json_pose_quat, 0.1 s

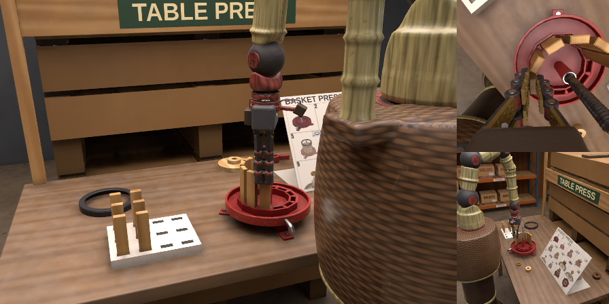R 372 139 145, 0 0 -100, 85 -53 0, 10. Base. Camera -479 544 526, 89 -33 -32, -35 -94 -2
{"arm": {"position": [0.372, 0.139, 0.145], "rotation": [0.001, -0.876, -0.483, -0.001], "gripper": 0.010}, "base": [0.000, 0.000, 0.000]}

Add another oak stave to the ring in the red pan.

{"arm": {"rotation": [0.002, -0.876, -0.483, -0.002], "gripper": 0.030}}
